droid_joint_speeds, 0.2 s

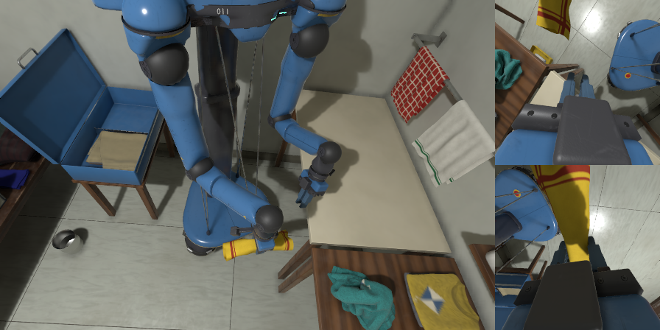R joints -19 11 103 0 -114 -59, 465 -79 377, 0 0 -100, 98 -21 0, 38. L joints -1 -11 130 20 -103 -84, 399 133 409, 24 -34 -91, -97 1 -26, 14. Torso joints 691. Base. Camera 652 -304 1215, -49 32 -81, 43 90 10

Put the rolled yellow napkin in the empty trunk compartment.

[0.01, 0.00, 0.00, 0.00, 0.00, -0.01, 0.64, -0.01, 0.00, 0.00, -0.01, 0.00, 0.01, 0.85, 0.000, -0.005, -0.006, -0.05]
